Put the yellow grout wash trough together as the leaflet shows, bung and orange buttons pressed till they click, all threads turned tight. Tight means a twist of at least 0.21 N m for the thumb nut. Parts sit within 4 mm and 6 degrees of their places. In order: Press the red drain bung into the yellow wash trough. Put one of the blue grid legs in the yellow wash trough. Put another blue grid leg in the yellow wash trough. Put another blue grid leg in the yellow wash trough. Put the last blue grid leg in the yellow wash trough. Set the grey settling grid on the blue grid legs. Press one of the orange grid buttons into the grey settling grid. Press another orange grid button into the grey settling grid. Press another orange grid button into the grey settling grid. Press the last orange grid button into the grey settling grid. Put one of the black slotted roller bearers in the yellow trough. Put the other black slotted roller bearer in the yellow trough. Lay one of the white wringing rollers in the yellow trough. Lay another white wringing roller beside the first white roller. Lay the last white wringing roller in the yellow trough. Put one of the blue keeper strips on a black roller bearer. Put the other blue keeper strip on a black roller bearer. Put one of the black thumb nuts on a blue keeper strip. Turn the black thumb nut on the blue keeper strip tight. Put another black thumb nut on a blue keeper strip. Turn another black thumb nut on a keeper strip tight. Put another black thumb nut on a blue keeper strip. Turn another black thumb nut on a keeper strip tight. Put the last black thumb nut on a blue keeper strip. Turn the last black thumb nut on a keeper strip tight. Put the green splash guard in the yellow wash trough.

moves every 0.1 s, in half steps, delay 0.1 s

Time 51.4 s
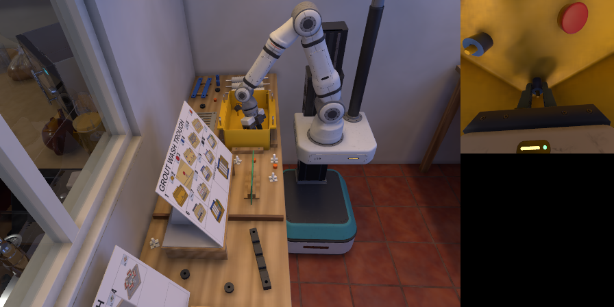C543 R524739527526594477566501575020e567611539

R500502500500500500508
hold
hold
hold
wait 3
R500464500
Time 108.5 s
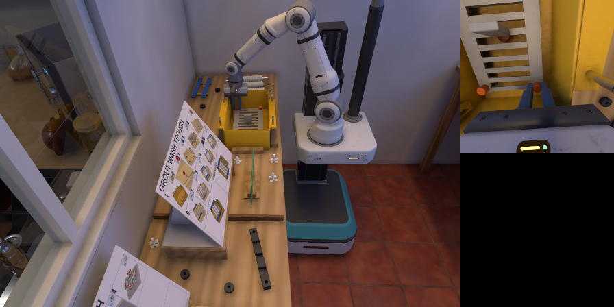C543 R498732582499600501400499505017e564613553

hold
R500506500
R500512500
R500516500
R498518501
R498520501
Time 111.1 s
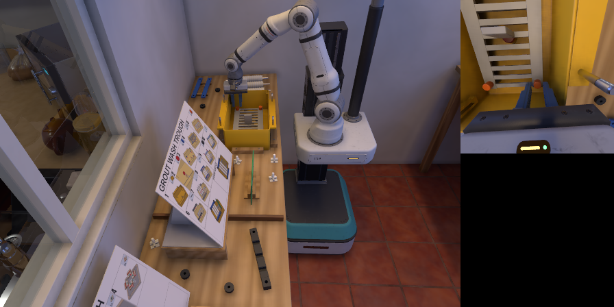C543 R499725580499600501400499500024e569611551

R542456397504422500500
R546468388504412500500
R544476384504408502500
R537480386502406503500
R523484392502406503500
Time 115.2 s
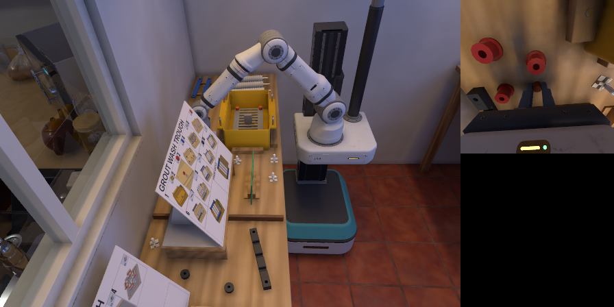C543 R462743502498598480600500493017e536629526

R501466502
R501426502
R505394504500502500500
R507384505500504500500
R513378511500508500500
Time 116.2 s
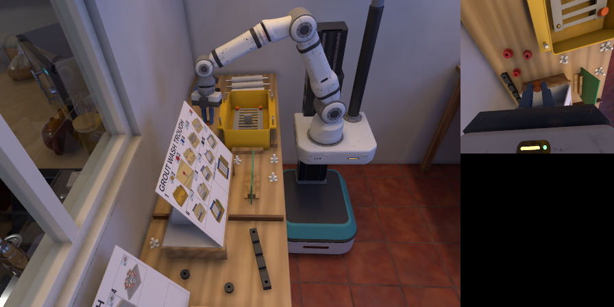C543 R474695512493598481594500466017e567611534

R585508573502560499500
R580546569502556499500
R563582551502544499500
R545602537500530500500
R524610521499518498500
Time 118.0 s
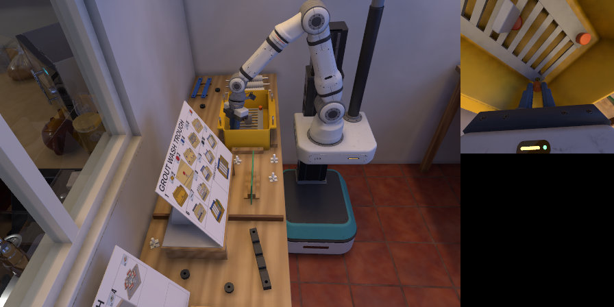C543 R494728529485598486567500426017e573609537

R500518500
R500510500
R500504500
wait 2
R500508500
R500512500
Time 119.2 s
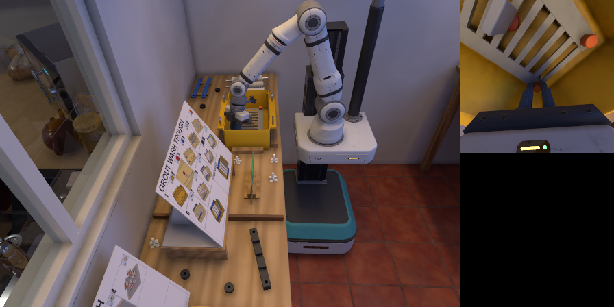C543 R494732529484598486567500426017e570610537

R500498500
R500496500
R500494500
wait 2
R500494500500500500510
R500496500500500500507
R500496500
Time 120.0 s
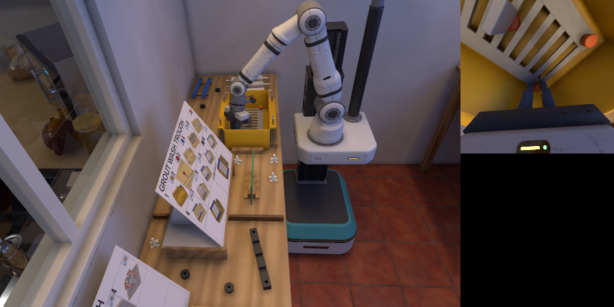C543 R494732529485598486567500426017e571610537

hold
hold
hold
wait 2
R500466500
R500428500
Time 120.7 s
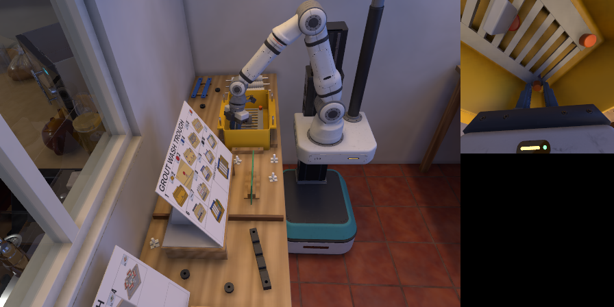C543 R494731529485598486567500426024e573609537

R498398501
R495388499502498499511
R490386494503496501500
R486396492503494501500
R475426489504492502500
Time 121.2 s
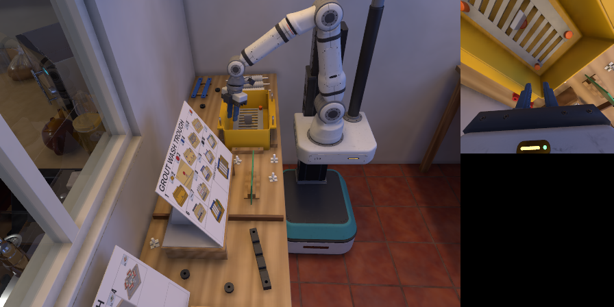C543 R493703528484598487568501427031e587606537

R462460483502488503500
R445494474505482504500
R432518468506474506500
R413532458508468509500
R400536452507464512500
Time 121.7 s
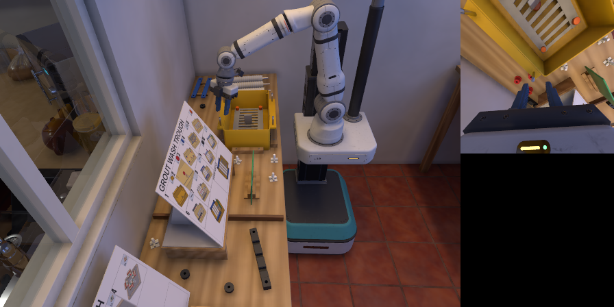C543 R479698522483598489580507440035e574609535

R393538447505462513500
R392538445506460515500
R393538447505460516500
R393538447505460516500
R399538450502464515500
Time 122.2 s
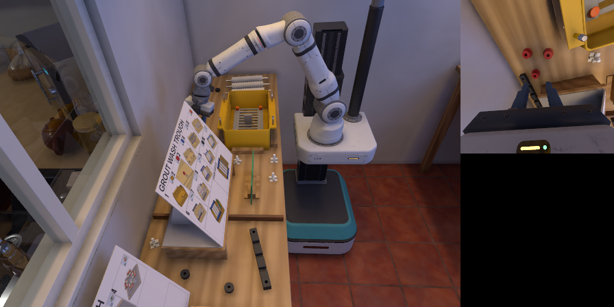C543 R451708507475596487594520472035e549620529

R413542454501468513500
R437558467500478512500
R462572483500486507500
R484564493
R495548499
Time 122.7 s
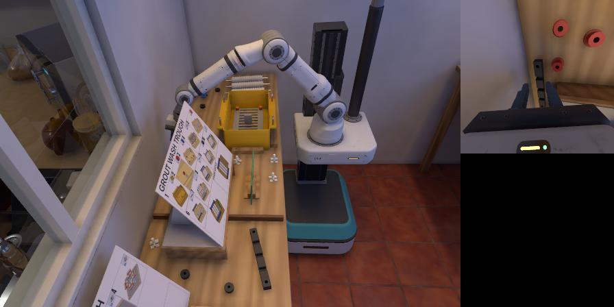C543 R434721499471594483596528493035e536630525

R500524500
hold
hold
R500500500
hold
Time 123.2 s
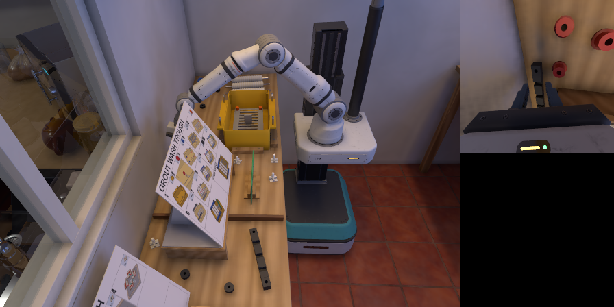C543 R433728498470594482595529494035e533632525

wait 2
R490522499
R480542498499498503500
R477550497
R487542498
R493534500
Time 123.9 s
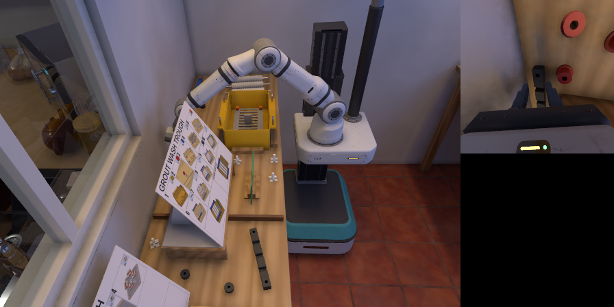C543 R430735498470593482595530494035e529636524

R496528500
R498514501
hold
hold
R500500500500500500465
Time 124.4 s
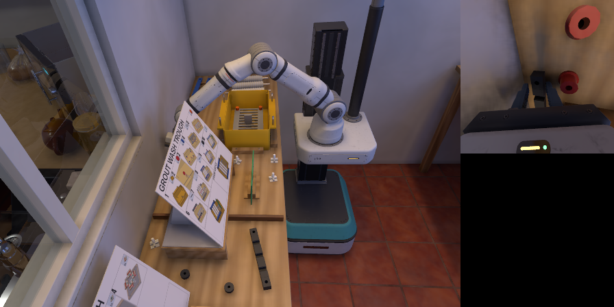C543 R429741498469593482595530494035e526639524

hold
hold
hold
hold
hold
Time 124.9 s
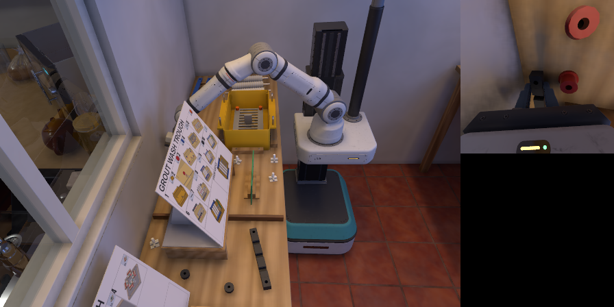C543 R429740498469593482595530494025e526639524

R509476499
R516450500
R517428502
R513424511
R512424540
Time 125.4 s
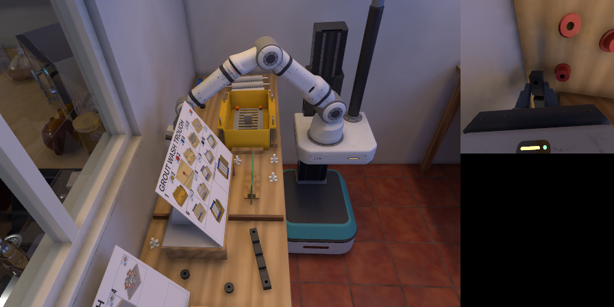C543 R432730498469593482595530494025e531634524

R512426572
R515438598
R518450610
R523456614
R530458615
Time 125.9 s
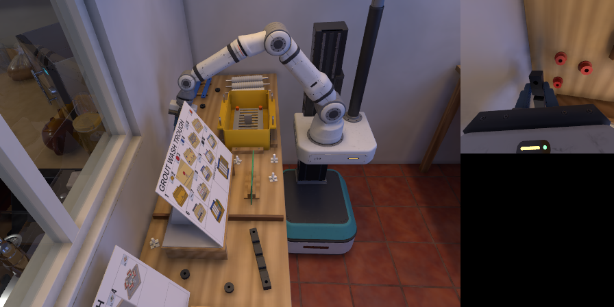C543 R436713521469593482595530494025e540625534

R543458609
R557458601500502500500
R574458591
R586458580
R598460568
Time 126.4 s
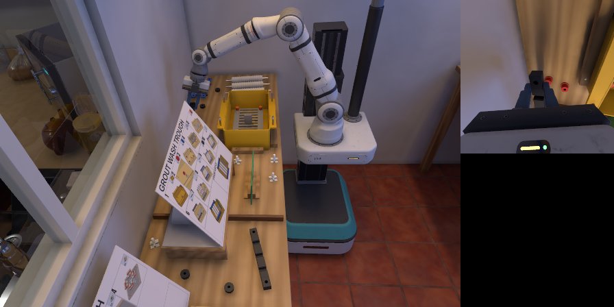C543 R451702549469593482595531494025e554617544

R603462558
R604466551
R599472546
R581484536
R559496526500502500500
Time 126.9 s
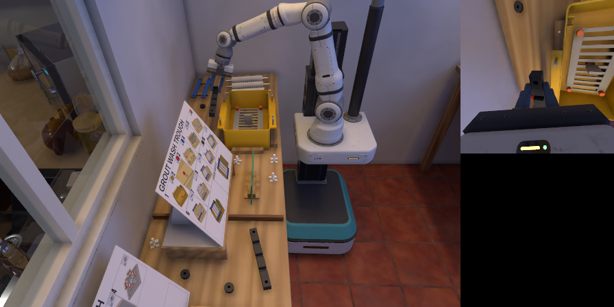C543 R477693564468593482595531494025e577608545

R530516512
R509526504
R498522501
hold
hold
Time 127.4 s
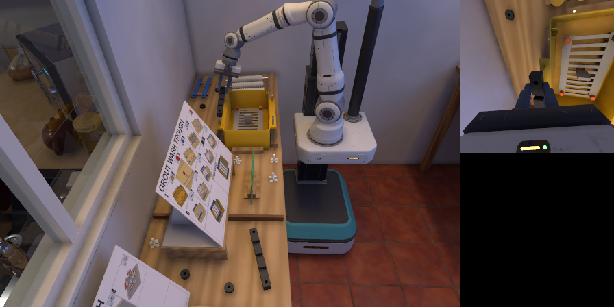C543 R483697566468593483595531493025e582607545

hold
hold
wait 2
R500504500499500494500
R503508501498502489500
R500512500500504488500
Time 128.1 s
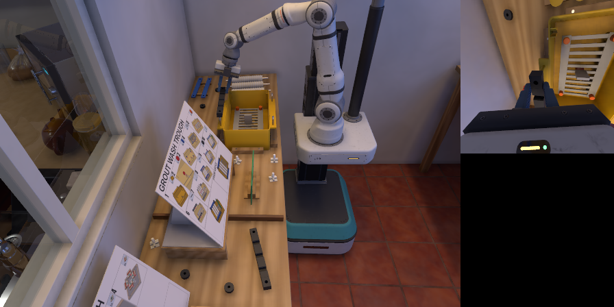C543 R483697566471594482596528493025e581608545

R500514500499502491500
R500516500
R500518500499500498500
hold
hold
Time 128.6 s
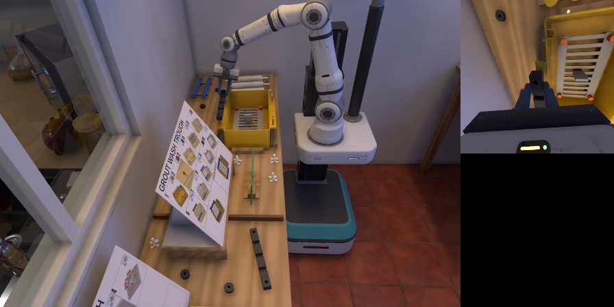C543 R483702566476595483597523491025e577609546

hold
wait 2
R500520500
R499540498
R499544498
R502534499
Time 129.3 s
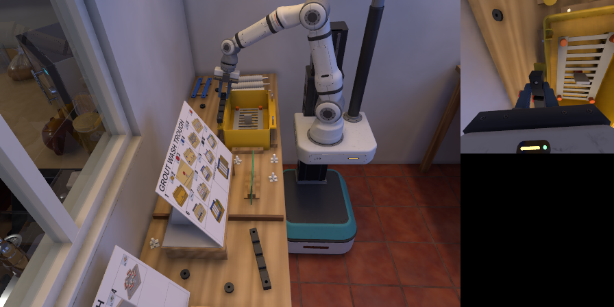C543 R483706566476596482597523491025e575609547

R500520500
hold
hold
R500502500500500500510
R500502500500500500505
hold
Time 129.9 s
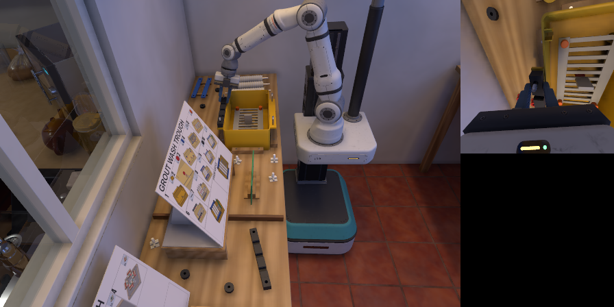C543 R483711566476595483597523491025e574610547

hold
hold
hold
hold
hold
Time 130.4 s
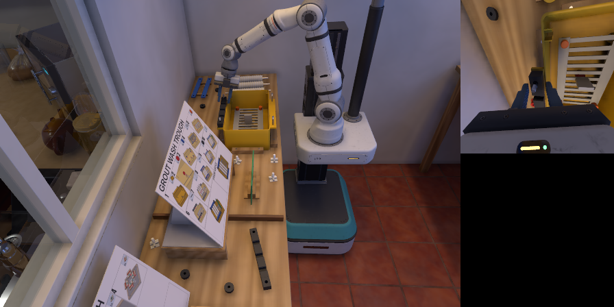C543 R483711566476595483597523491031e574610547

hold
R500468500
R501442497
R503442489502500499500
R505464476
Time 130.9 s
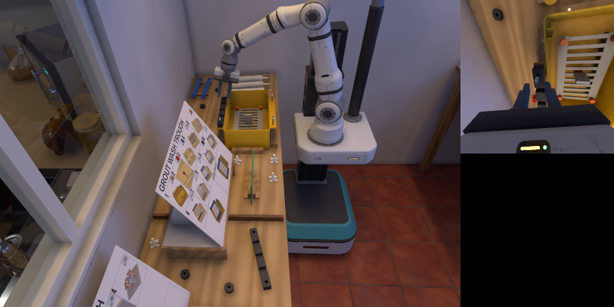C543 R483703566476595483597523491030e576609546

R508480447501498497500
R514490417502496496505
R517494395504496495500
R519496382504496495500
R521498377502494496500
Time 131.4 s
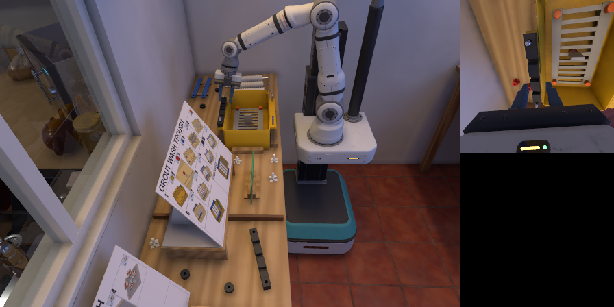C543 R487699543480597485598520495035e585607540

R522500376502494496500
R521500377502494496500
R520500375501496495500
R520500375501496495500
R521502377504494495500
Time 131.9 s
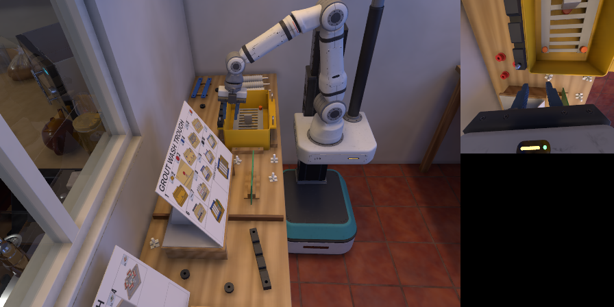C543 R492699512484598487599516499035e587606536

R521502377504494495500
R518502376501496495500
R520502375501496495500
R520502375502494496500
R519502373502494496500
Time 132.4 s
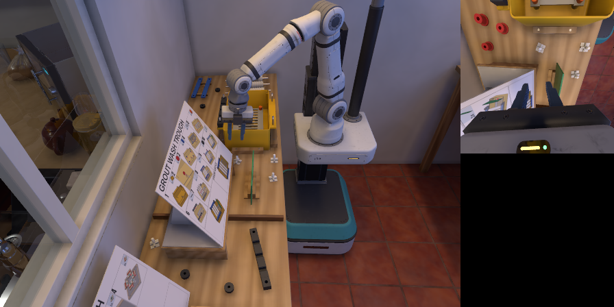C543 R498699479488599490599512504035e582608528

R517504374501496495500
R517506374501496495500
R520508375501496495500
R520510375504496495500
R520514375504496495500
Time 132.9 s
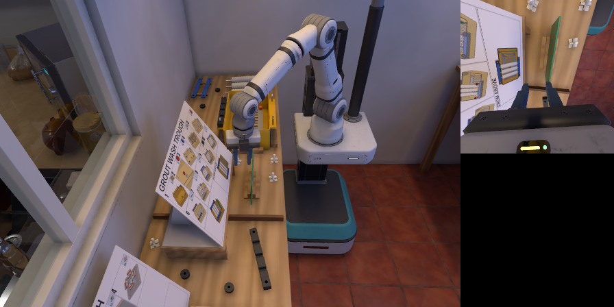C543 R504701442493600494599507509035e571614509

R520516375502494496500
R519518378502494496500
R517524379502496496500
R517532379502496496500
R519540382502496496500
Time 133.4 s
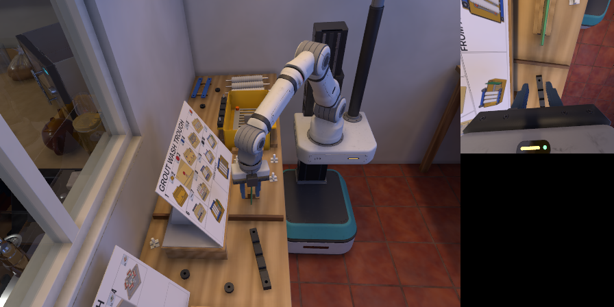C543 R509706412497600497599503513035e565625490

R517552390502496496500
R513568411
R509578439501498497500
R505566469
R500550488
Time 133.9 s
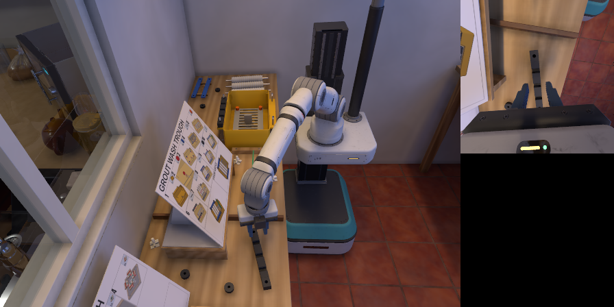C543 R513722389500600500599500516035e560644469

R500524500
hold
hold
R500500500
hold
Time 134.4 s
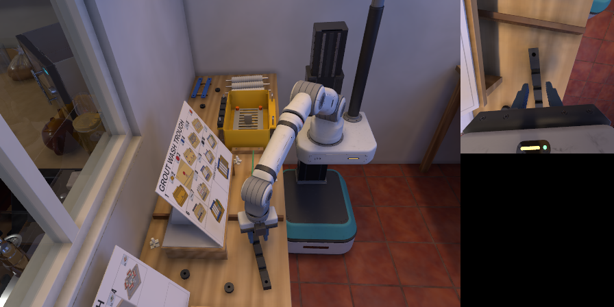C543 R513727389500600500599500516035e559647467

hold
hold
R497526499
R496552498
R497560495
R498550497
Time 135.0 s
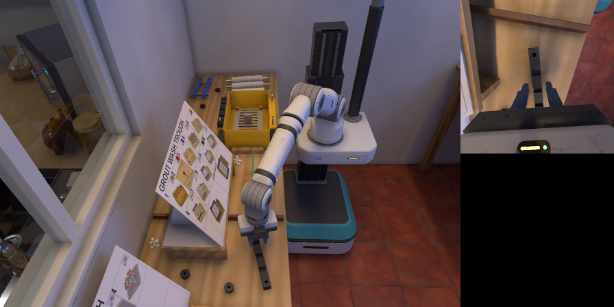C543 R513733388500600500599500516035e558649466

R499540498
R500532500
R500516500
hold
hold
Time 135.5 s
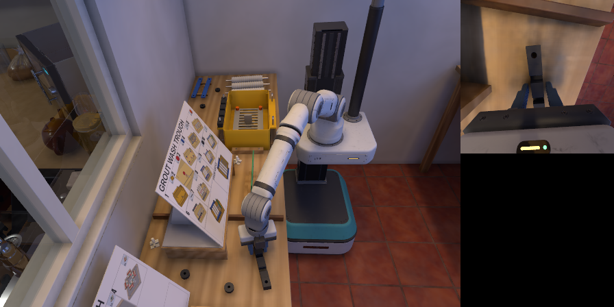C543 R513743388500600500599500516035e557653464

R500500500500500500465
hold
hold
hold
hold
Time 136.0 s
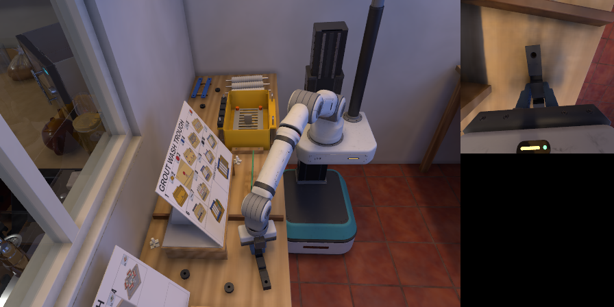C543 R513743388500600500599500516023e557653464

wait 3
R501462502
R500420504500502500500
R502388515500508500500
R502382531500518500500
R504388558500536500500
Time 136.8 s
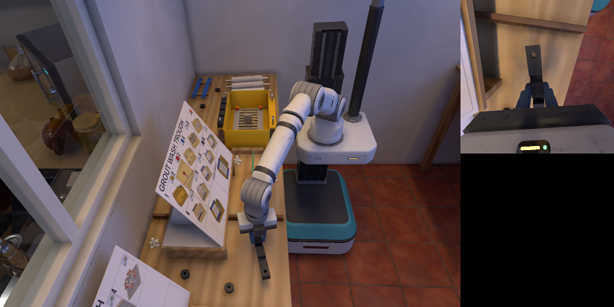C543 R513722391500600500600500510023e559644470

R507406584500552500500
R512440609500568500500
R520470621502580499500
R539484618502590499500
R565488603502594499500
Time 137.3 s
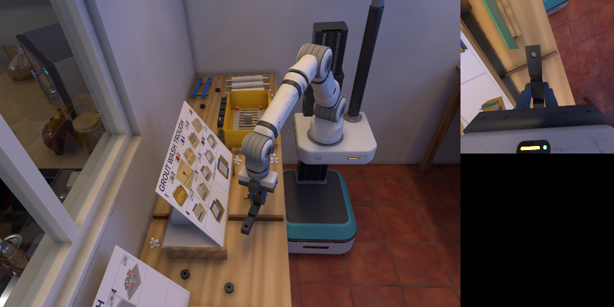C543 R516708415500600499589500454023e566626488

R593488580500592500500
R610488558500588500500
R615490542502582499500
R608492530502574499500
R584494521502556499500
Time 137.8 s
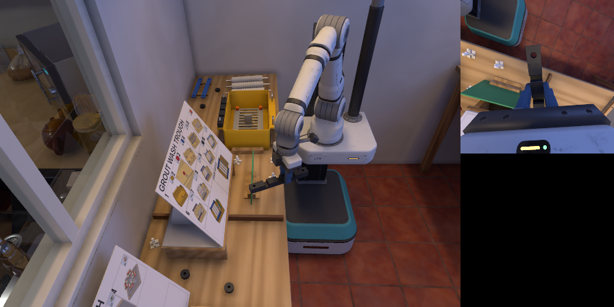C543 R542705433500600499528500404023e583612508

R558494512500536500500
R529498506500518500500
R510500501
hold
hold
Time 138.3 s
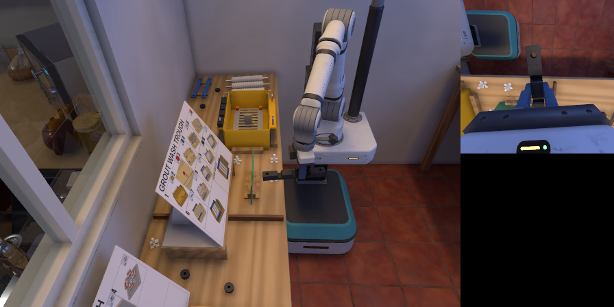C543 R553704436500600500504500400023e589609514

B499500500
B492500496
B479500488
B468501480
B462501473
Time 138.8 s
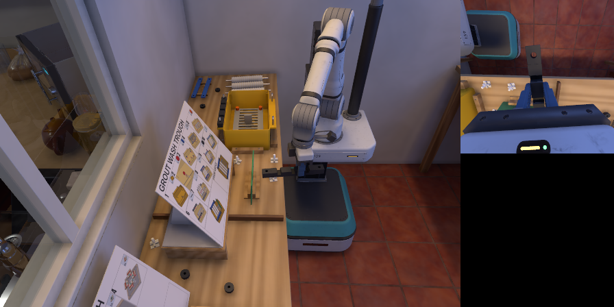C543 R552704442500600500504500400023e589609518

B463501471
B471501473
B485500480
B489501492
B481502503
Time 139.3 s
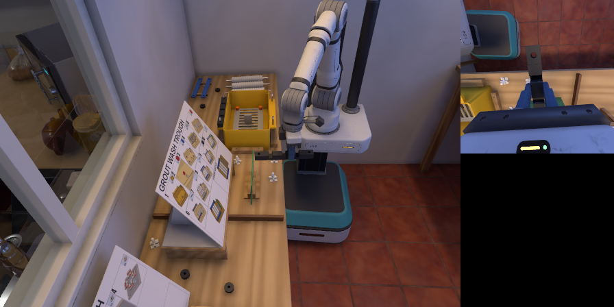C543 R547705459500600500498500400023e588609536

B469501515
B462500525
R503498501 B463500532
B470500532
B482500526
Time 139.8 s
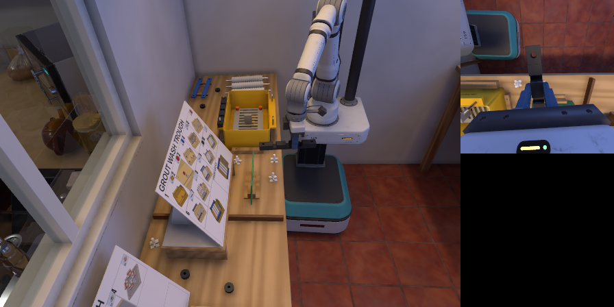C543 R553704474500600500501500400023e591609550

hold
R498502497
hold
hold
hold
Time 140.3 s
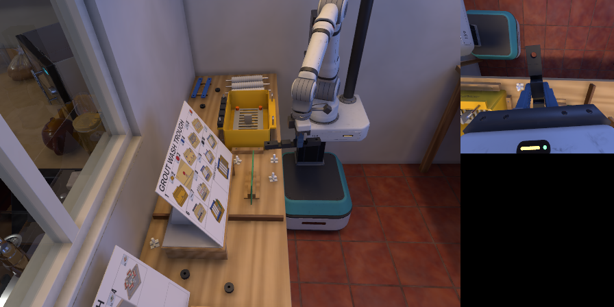C543 R557704476500600500505500400023e593609554

hold
R490490531500524500500 B500500500
R480478565500550500500
R471468593498570501500
R468468607501582502500
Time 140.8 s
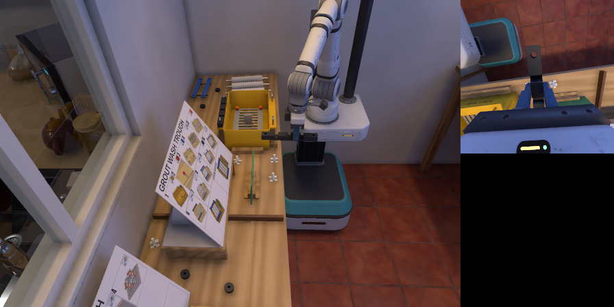C543 R554701485500600499480499402023e595608559

R466466612503588501500
R466466612503588501500
R466468612501588502500
R465470615501590502500
R467478614502588499500
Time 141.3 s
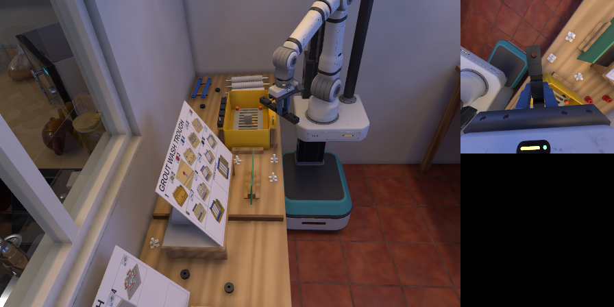C543 R545693515500600499415499447023e605606578

R467490605503582501500
R473510585503566501500
R482528561503548501500
R490540531503526501500
R494540510
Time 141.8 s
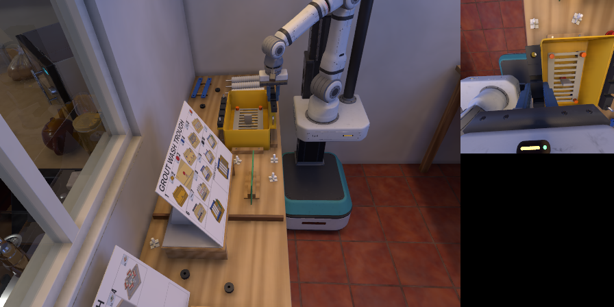C543 R538695537500600500400500505023e614606583

R498524501
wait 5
R500500500
hold
hold
hold
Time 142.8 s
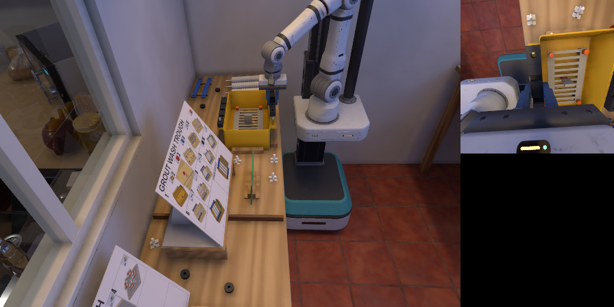C543 R537699537500600500400500506023e612606582

R501508497498502501500
R502518496
R503522498
R501518497
R502510499
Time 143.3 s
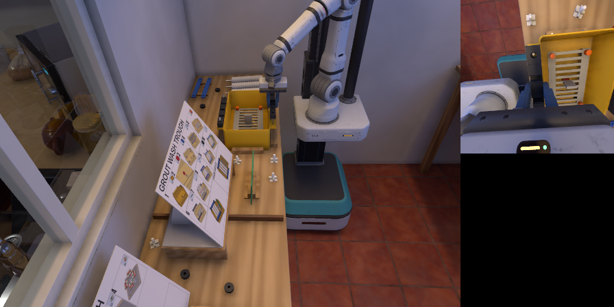C543 R538703537499600500400499507023e611606582

R500504500
hold
hold
R500518500
R500538500
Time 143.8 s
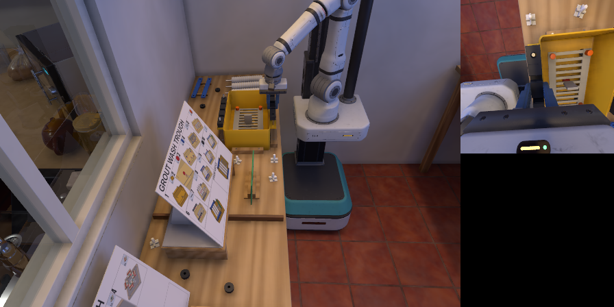C543 R538704537499600499400499507023e611606581

R500544500
R500536500
R500520500
hold
hold
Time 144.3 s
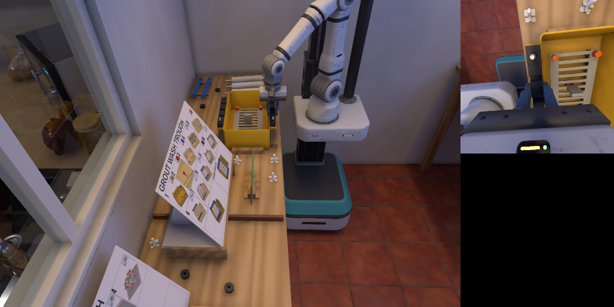C543 R538712537499600499400499507023e607606579

R500502500500500500510
R500502500500500500507
hold
hold
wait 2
R500466500
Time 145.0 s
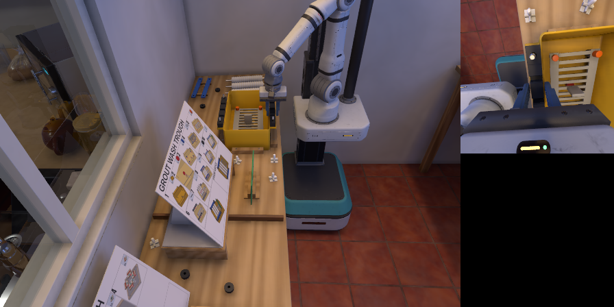C543 R538713537499600499400499507030e607606579

R501434502
R499426514500496500500
R496438533500488500500
R492458565500476500500
R488476595500464500522
